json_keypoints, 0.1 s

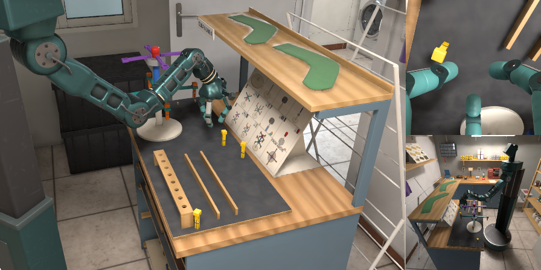R 568 -234 136, -2 -2 -100, -65 76 0, 40, tips 0 -28 152, 24 14 152, -24 14 152. Base. Camera -600 -793 834, 77 39 -51, 46 -89 1
{"arm": {"points": [570.4, -232.3, 256.1, 587.8, -257.0, 136.2, 549.0, -211.5, 136.1], "thumb": [0.0, -28.3, 152.3], "index": [24.3, 14.1, 152.4], "middle": [-24.4, 14.1, 152.3]}, "base": [0.0, 0.0, 0.000]}

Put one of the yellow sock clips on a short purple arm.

{"arm": {"points": [571.2, -244.4, 254.1, 589.0, -269.0, 134.2, 551.0, -222.8, 134.0], "thumb": [0.0, -27.8, 152.3], "index": [24.5, 14.0, 152.3], "middle": [-24.6, 14.1, 152.3]}}
